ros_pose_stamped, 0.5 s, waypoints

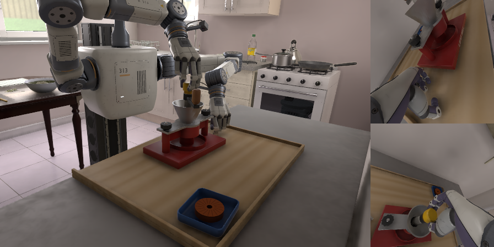R 465 -29 1054, 1 0 -100, 94 -34 1, 26, tips 5 26 123, 25 66 125, 6 68 125, -10 42 57, -22 41 51. L 426 158 838, 1 -1 -100, -76 65 -1, 24, tips 17 -19 106, 16 -74 107, 6 -44 74, -10 -40 66, -22 -39 60. Base. Camera 1004 -588 1210, -66 67 -34, 70 71 3
right_pose: {position: {x: 0.4647, y: -0.0292, z: 1.0544}, orientation: {x: 0.820, y: 0.572, z: 0.003, w: 0.002}}
right_gripper: {position: 0.0262}
right_thumb: {thumb_x: 0.0049, thumb_y: 0.0256, thumb_z: 0.1229}
right_index: {index_x: 0.0246, index_y: 0.0659, index_z: 0.1253}
right_middle: {middle_x: 0.0064, middle_y: 0.0678, middle_z: 0.1251}
right_ring: {ring_x: -0.0103, ring_y: 0.0415, ring_z: 0.0568}
right_little: {little_x: -0.0217, little_y: 0.0411, little_z: 0.0513}
left_pose: {position: {x: 0.4259, y: 0.1577, z: 0.8384}, orientation: {x: -0.419, y: 0.908, z: -0.005, w: 0.004}}
left_gripper: {position: 0.0245}
left_thumb: {thumb_x: 0.0166, thumb_y: -0.0192, thumb_z: 0.1061}
left_index: {index_x: 0.0164, index_y: -0.0738, index_z: 0.1074}
left_middle: {middle_x: 0.0062, middle_y: -0.0436, middle_z: 0.0742}
left_ring: {ring_x: -0.0098, ring_y: -0.0405, ring_z: 0.0660}
left_little: {little_x: -0.0215, little_y: -0.0387, little_z: 0.0597}
base: {forward: 0.0000, left: 0.0000, turn_left: 0.000}

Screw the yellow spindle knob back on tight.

right_pose: {position: {x: 0.4653, y: -0.0268, z: 1.0553}, orientation: {x: 0.823, y: 0.568, z: 0.002, w: 0.002}}
right_gripper: {position: 0.0124}
right_thumb: {thumb_x: 0.0167, thumb_y: 0.0299, thumb_z: 0.1230}
right_index: {index_x: 0.0229, index_y: 0.0636, index_z: 0.1243}
right_middle: {middle_x: 0.0060, middle_y: 0.0659, middle_z: 0.1239}
right_ring: {ring_x: -0.0102, ring_y: 0.0429, ring_z: 0.0559}
right_little: {little_x: -0.0213, little_y: 0.0411, little_z: 0.0511}
left_pose: {position: {x: 0.4258, y: 0.1577, z: 0.8434}, orientation: {x: -0.420, y: 0.908, z: -0.002, w: 0.002}}
left_gripper: {position: 0.0255}
left_thumb: {thumb_x: 0.0165, thumb_y: -0.0200, thumb_z: 0.1054}
left_index: {index_x: 0.0154, index_y: -0.0761, index_z: 0.1092}
left_middle: {middle_x: 0.0063, middle_y: -0.0436, middle_z: 0.0743}
left_ring: {ring_x: -0.0098, ring_y: -0.0405, ring_z: 0.0653}
left_little: {little_x: -0.0213, little_y: -0.0387, little_z: 0.0598}
